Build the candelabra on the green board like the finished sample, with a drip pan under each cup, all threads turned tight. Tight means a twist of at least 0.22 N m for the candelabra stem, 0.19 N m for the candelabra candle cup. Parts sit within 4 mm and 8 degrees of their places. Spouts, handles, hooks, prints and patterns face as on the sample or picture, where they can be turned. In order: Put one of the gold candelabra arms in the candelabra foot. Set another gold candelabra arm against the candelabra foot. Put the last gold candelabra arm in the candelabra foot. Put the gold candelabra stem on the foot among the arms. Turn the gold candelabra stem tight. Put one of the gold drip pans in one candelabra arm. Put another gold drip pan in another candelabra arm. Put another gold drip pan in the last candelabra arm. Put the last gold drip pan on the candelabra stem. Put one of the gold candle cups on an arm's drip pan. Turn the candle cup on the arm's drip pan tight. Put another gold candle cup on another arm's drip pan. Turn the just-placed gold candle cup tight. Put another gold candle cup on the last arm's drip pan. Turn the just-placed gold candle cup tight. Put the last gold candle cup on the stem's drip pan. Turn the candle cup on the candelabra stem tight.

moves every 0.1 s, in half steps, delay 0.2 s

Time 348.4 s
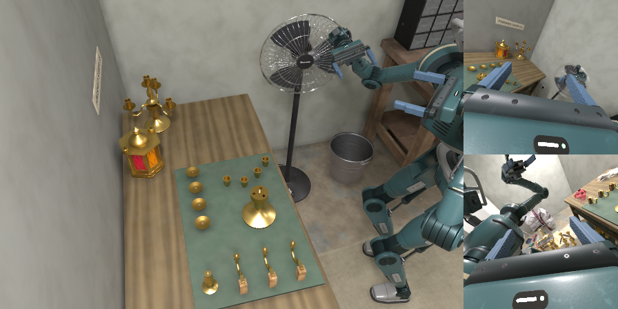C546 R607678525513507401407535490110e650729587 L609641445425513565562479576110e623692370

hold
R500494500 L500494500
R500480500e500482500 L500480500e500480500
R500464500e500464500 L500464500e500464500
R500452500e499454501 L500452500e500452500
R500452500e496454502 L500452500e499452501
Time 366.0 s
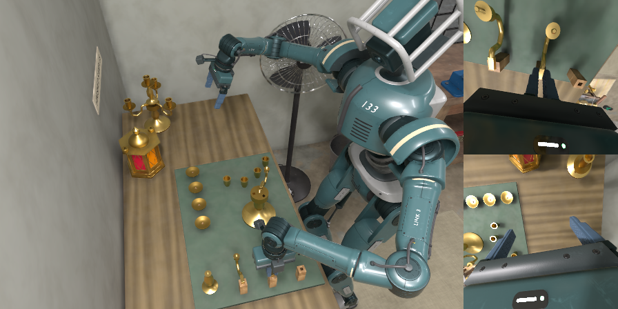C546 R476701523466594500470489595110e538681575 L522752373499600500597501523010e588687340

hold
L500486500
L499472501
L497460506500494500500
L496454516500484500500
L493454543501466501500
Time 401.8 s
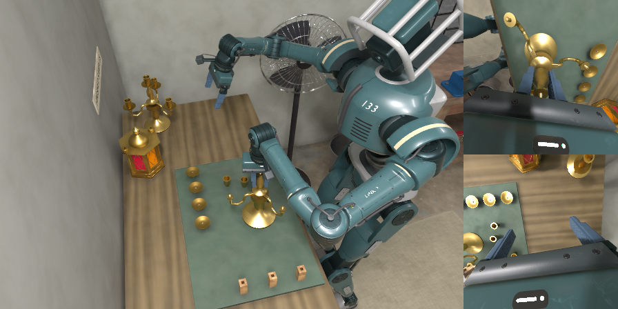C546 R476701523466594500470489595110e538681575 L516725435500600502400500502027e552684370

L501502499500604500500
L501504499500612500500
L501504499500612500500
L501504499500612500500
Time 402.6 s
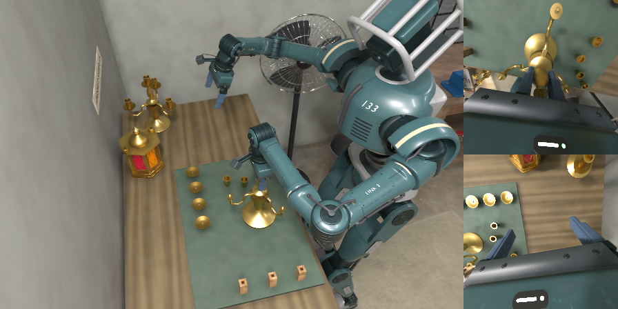C546 R476701523466594500470489595110e538681575 L516726435501600501485499599027e551681370

L500504500501614501500
L501504501501612501500
L501504501501612501500
L501504501501614501500
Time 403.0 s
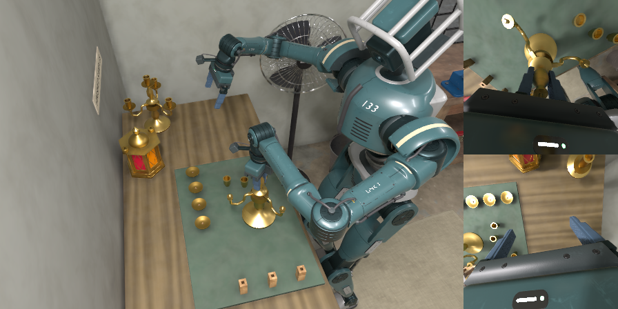C546 R476701523466594500470489595110e538681575 L516726435501600501563499577027e551679370

L501504501503614500500
L501504501503612500500
L501504501503612500500
L501504501503614500500
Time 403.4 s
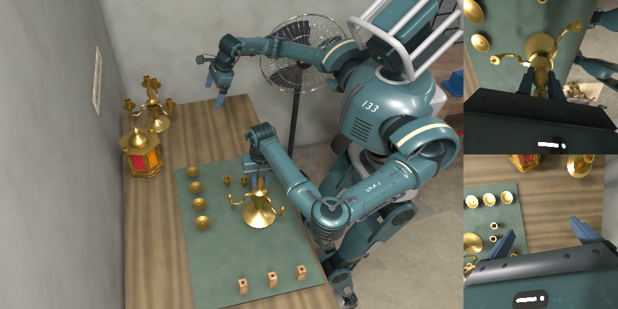C546 R476701523466594500470489595110e538681575 L516726435500600500600500506027e551677370

L501504501503614500500
L501504501503612500500
L501504501503612500500
L501504501501614499500
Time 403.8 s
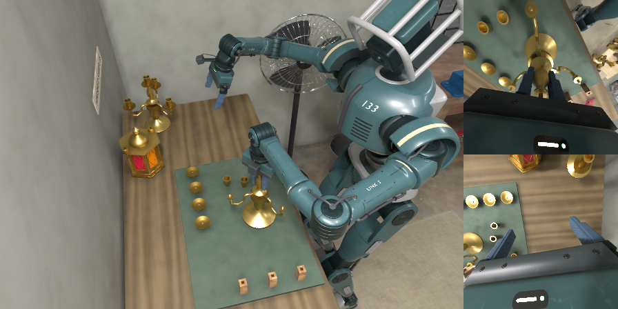C546 R476701523466594500470489595110e538681575 L516726435500600500564500423027e551676369

L501504501501614499500
L501504501501614499500
L501504501501612499500
L501504501501610499500
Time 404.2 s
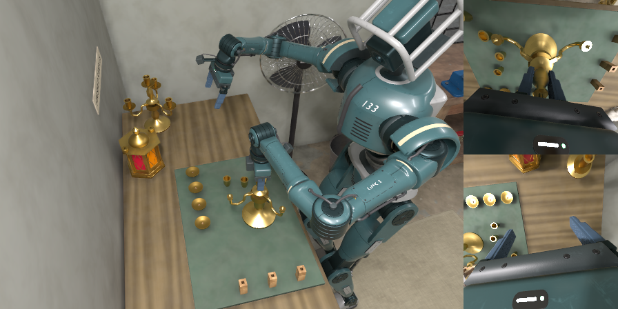C546 R476701523466594500470489595110e538681575 L516726435499600501486501401027e551674369

L501504501501580499500
L501504501501536499500
hold
hold
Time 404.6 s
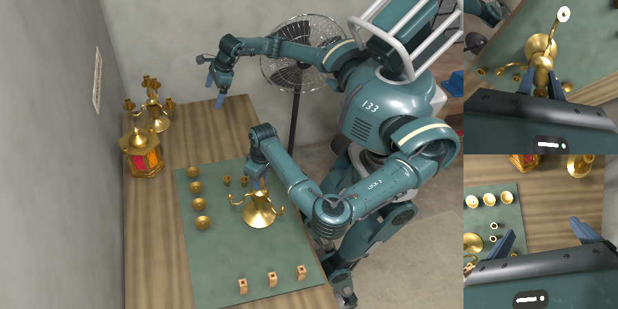C546 R476701523466594500470489595110e538681575 L516726435499600501436501424027e551674369

L500500500500500500500
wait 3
L500500500500500500512
hold
hold
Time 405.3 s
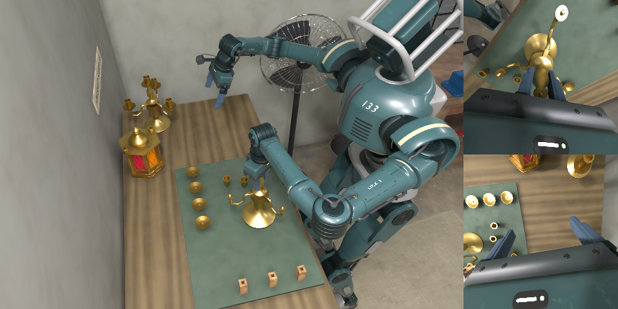C546 R476701523466594500470489595110e538681575 L516726435499600501435501424028e551674369

hold
L500500500500492500500
L500502500501454499500
L501504501501414499500
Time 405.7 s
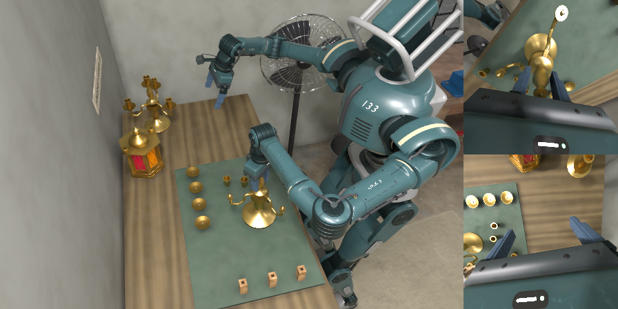C546 R476701523466594500470489595110e538681575 L516726435499600501437501422039e551674369

L501502499500394497500
L500500500499390499500
L500498500500388500500
L500498500500388500500
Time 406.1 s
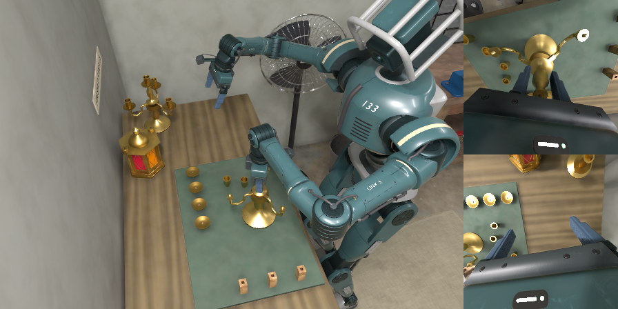C546 R476701523466594500470489595110e538681575 L516726435501600501504501400039e551675369

L500500500500388500500
L500500500500388500500
L500500500500388500500
L500500500500388500500
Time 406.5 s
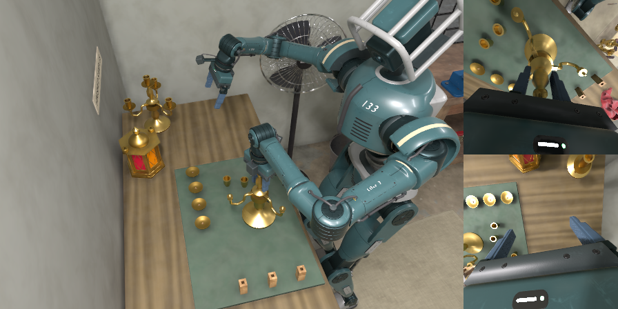C546 R476701523466594500470489595110e538681575 L516726435500600501576501435039e551676369

L500500500500388500500
L500500500500388500500
L500500500501390499500
L500500500501390499500
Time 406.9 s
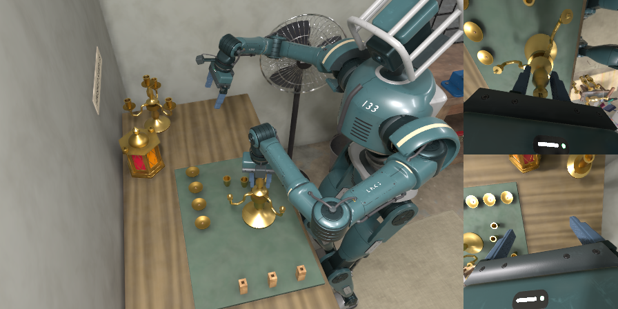C546 R476701523466594500470489595110e538681575 L516726435500600501599500513039e551678369

L500500500500388500500
L500502500500388500500e500500500
L500500500500388500500
L500500500499388499500
